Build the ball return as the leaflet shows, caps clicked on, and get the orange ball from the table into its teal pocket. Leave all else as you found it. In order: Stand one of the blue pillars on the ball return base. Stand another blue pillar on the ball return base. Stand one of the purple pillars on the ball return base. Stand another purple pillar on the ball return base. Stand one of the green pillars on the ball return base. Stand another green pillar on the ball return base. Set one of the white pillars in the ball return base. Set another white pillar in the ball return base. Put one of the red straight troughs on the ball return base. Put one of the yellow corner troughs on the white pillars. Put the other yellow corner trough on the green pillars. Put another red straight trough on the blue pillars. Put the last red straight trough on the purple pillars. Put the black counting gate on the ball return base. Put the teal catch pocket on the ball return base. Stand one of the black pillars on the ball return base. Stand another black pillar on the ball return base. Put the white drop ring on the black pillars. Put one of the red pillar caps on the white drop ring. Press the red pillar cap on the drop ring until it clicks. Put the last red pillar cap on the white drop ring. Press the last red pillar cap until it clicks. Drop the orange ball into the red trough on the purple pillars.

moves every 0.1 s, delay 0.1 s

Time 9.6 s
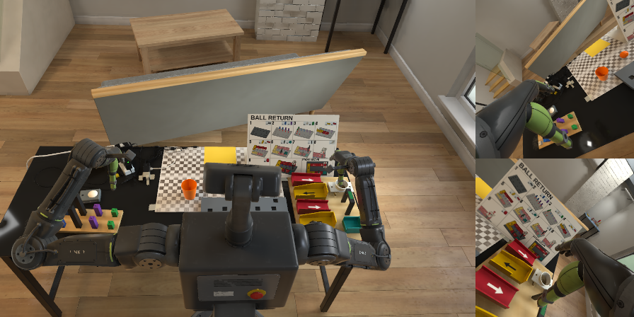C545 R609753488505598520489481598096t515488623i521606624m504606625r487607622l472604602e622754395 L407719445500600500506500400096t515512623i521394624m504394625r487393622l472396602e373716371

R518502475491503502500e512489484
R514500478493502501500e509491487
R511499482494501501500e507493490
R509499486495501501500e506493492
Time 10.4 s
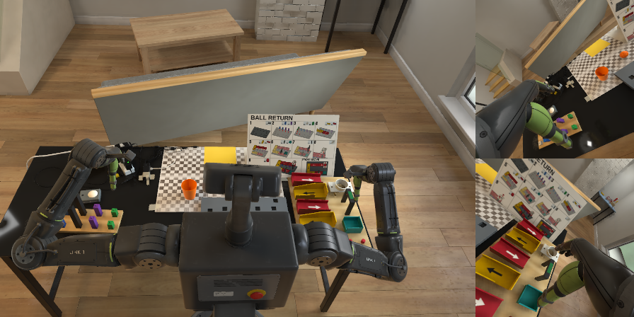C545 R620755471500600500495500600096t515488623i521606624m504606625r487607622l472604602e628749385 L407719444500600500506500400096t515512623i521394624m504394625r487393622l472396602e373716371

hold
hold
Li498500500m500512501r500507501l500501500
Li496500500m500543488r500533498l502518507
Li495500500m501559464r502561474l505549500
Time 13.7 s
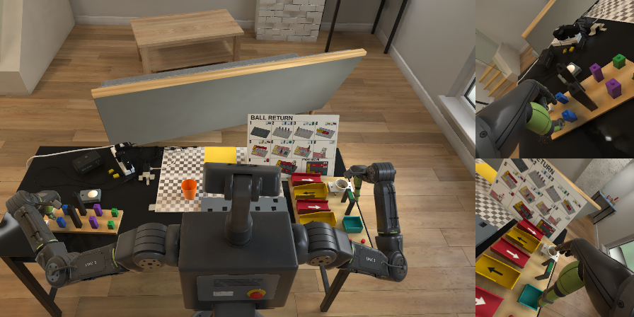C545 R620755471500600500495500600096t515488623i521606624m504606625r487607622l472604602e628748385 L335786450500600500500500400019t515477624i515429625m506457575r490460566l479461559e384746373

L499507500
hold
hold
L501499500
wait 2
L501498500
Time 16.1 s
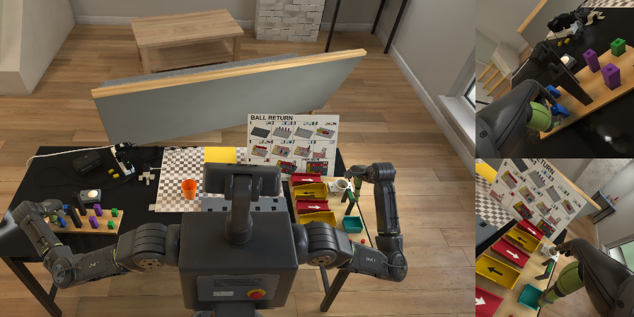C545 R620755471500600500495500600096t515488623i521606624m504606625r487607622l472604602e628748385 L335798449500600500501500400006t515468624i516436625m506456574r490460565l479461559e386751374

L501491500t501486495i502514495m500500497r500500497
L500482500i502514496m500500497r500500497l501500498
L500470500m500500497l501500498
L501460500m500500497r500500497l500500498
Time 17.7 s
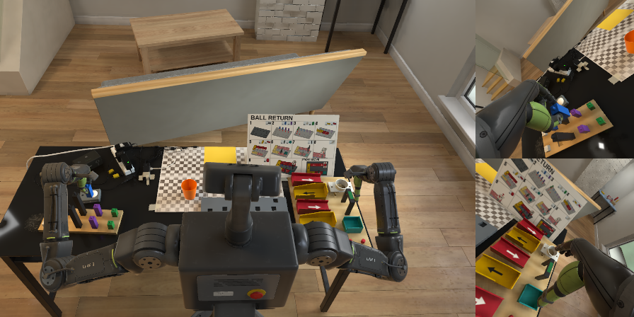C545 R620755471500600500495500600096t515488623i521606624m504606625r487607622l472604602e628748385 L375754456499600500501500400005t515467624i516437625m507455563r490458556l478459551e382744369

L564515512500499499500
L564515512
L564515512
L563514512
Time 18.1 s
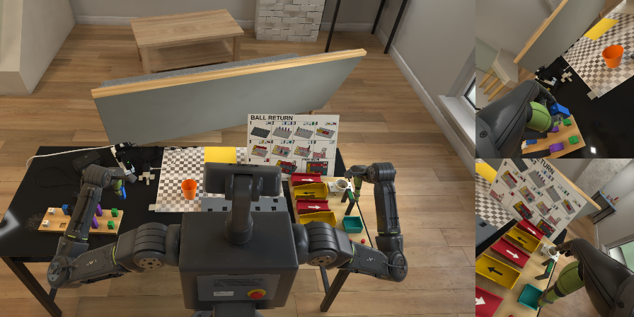C545 R620755471500600500495500600096t515488623i521606624m504606625r487607622l472604602e628748385 L402761461499600500503500400005t515467624i516437625m507455563r490456556l478458551e385748372

L563514511
L563515511500499499500e521523536
R500499499 L564515512e529528540
L564514512
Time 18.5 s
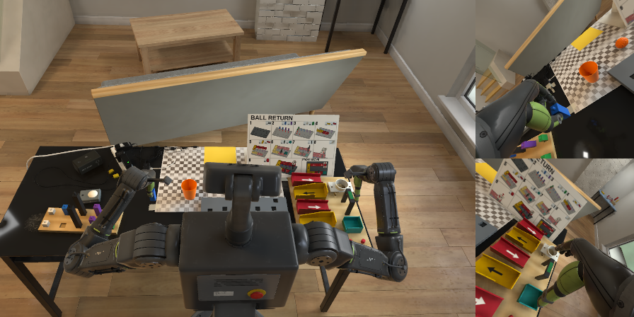C545 R620755471500600500495500600096t515488623i521606624m504606625r487607622l472604602e628748385 L430768466499600500504500400005t515467624i516437625m507455563r490456556l478458551e390754384

L563514512
L563515511500500499500
L562514511
L563514511501499499500
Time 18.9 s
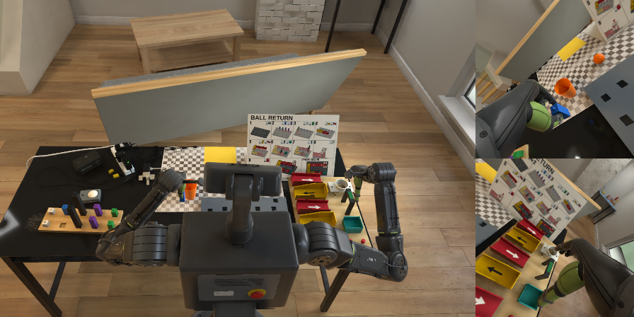C545 R620755471500600500495500600096t515488623i521606624m504606625r487607622l472604602e628748385 L457774470500600499504499400005t515467624i516437625m507455563r490456556l478458551e407764401

L563514512
L562515511
L558516510500500500500
L551518509
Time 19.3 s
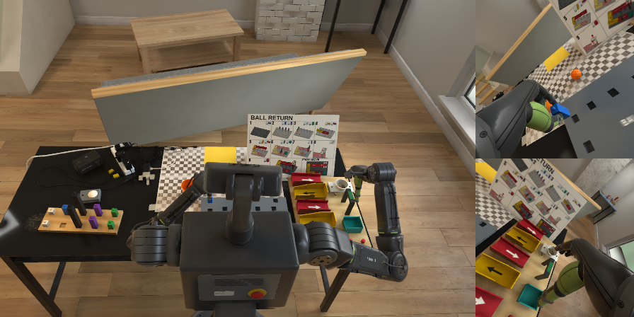C545 R620755471500600500495500600096t515488623i521606624m504606625r487607622l472604602e628748385 L485781475500600500505500400005t515467624i516437625m507455563r490456556l478458551e428770412

L533520506
L516521502
R498498499 L504517499
L500510499
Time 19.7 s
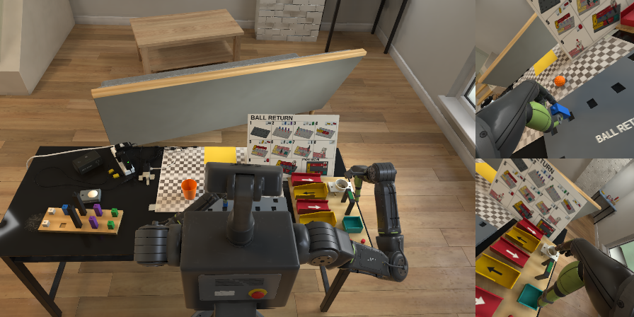C545 R620755471500600500495500600096t515488623i521606624m504606625r487607622l472604602e628748385 L498790477499600499505499400005t515467624i516437625m507455563r490456556l478458551e440772414

hold
L499500499
Le498498502
hold
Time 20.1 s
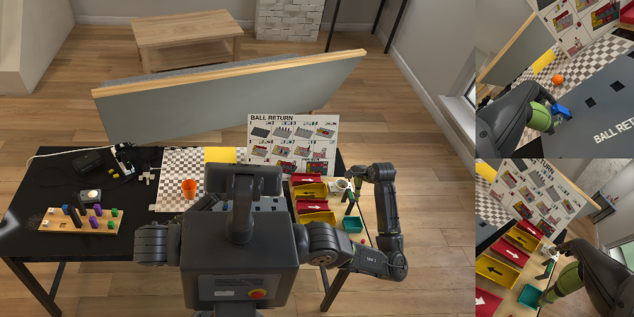C545 R620755471500600500495500600096t515488623i521606624m504606625r487607622l472604602e628748385 L498791477500600500505500400005t515467624i516437625m507455563r490456556l478458551e440773413

hold
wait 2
L498499499
hold
L498499499
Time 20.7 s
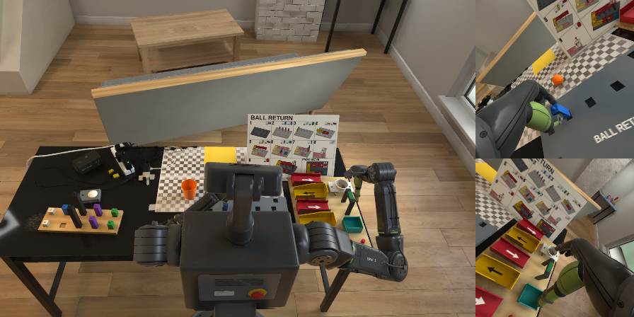C545 R620755471500600500495500600096t515488623i521606624m504606625r487607622l472604602e628748385 L498791477500600500505500400005t515467624i516437625m507455563r490456556l478458551e439772413

hold
hold
hold
L500500498502498501500
L500502497503497501500
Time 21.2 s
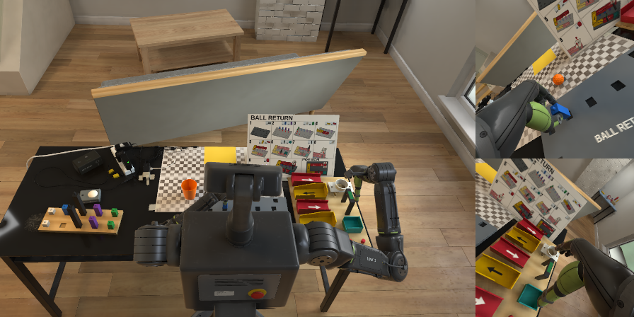C545 R620755471500600500495500600096t515488623i521606624m504606625r487607622l472604602e628748385 L497791477500600500505500400005t515467624i516437625m507455563r490456556l478458551e439772413

L500503496503498501500
L499503497503498501500
L499502498
hold
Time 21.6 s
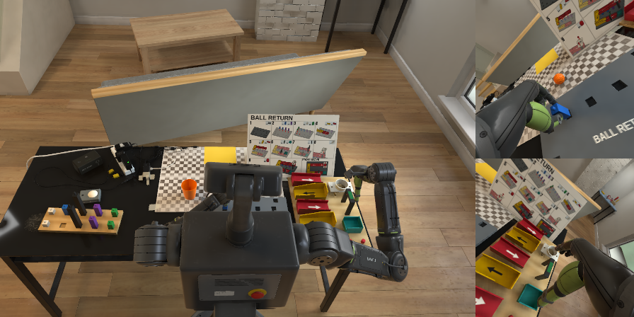C545 R620755471500600500495500600096t515488623i521606624m504606625r487607622l472604602e628748385 L497792476498600504508504400005t515467624i516437625m507455563r490456556l478458551e439774411

hold
L499501499500501501500
L498502499
L498502499
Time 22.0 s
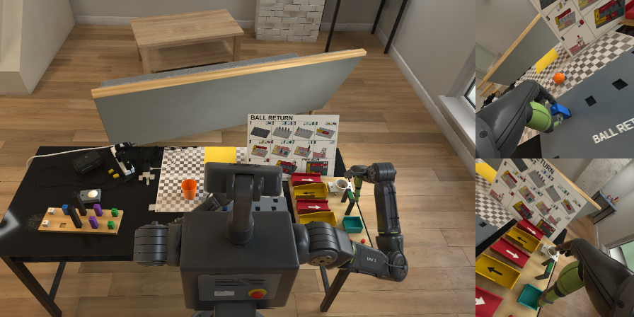C545 R620755471500600500495500600096t515488623i521606624m504606625r487607622l472604602e628748385 L497794476497600505508505400005t515467624i516437625m507455563r490456556l478458551e439774411

L499502499
L499502499
L499502499
L499502499
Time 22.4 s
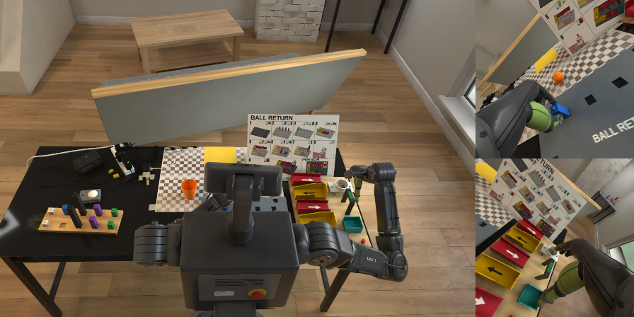C545 R620755471500600500495500600096t515488623i521606624m504606625r487607622l472604602e628748385 L497795476497600505508505400005t515467624i516437625m507455563r490456556l478458551e439774410

L500502500
L500501500
Lt503487496
L499499499
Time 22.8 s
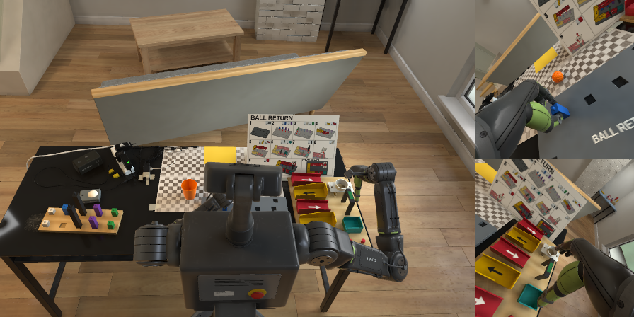C545 R620755471500600500495500600096t515488623i521606624m504606625r487607622l472604602e628748385 L497796476497600505508505400005t515467624i516437625m507455563r490456556l478458551e439774410

hold
L499500499
L499503499
L499506499500501500500t501490497i501511496
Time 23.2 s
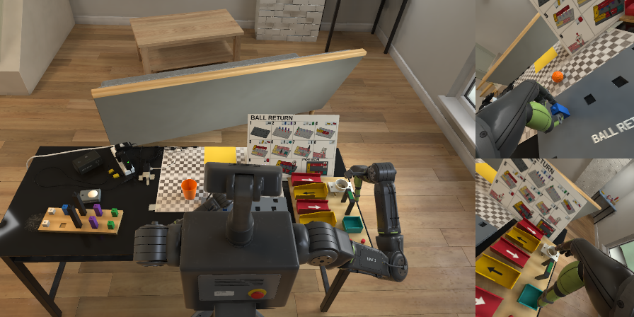C545 R620755471500600500495500600096t515488623i521606624m504606625r487607622l472604602e628748385 L497796476497600505508505400006t517467624i516437625m507455563r490456556l478458551e439774410

L499505499t500497499i500504499
Lt500501500i500499500
Lt500503500i500497500
Lt500505500i500495500
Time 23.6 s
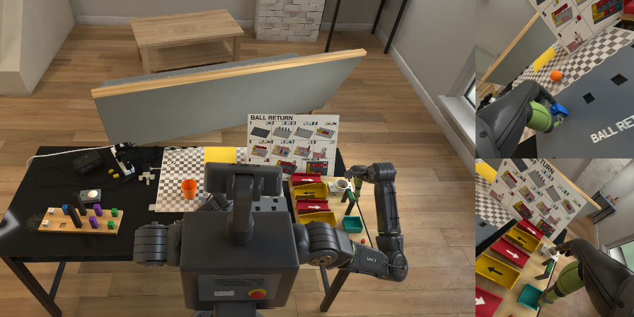C545 R620755471500600500495500600096t515488623i521606624m504606625r487607622l472604602e628748385 L497798476497600505507505400008t516468624i516435625m507455563r490456556l478458551e438774409

Lt500510500i500492500m500501505r500502504l501502504
Lt499507500i500495500m500501506r500501503l500501503
Lm500500506r500502507l501502506
L499496499i499501500m500500506r500501504l500501503
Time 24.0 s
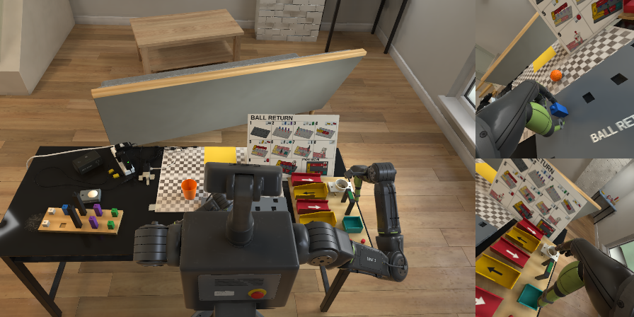C545 R620755471500600500495500600096t515488623i521606624m504606625r487607622l472604602e628748385 L497798476497600505507505400019t516476624i516429625m507456568r490458559l478460554e438775409

L499486499m500500505r500500504l500500503
L499473499m500501504r500500502l500500502
L496463499r500500502
L488460499
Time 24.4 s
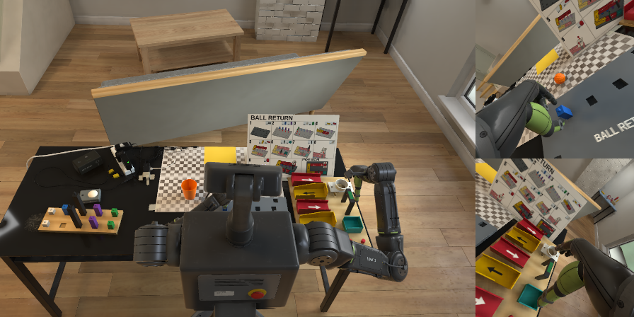C545 R620755471500600500495500600096t515488623i521606624m504606625r487607622l472604602e628748385 L497791476497600505507505400019t515477624i515429625m507457573r490459564l478460558e439774411

L468466497r500501502l501500501e480490508
L449474494
L437484493499501500500
L434490493
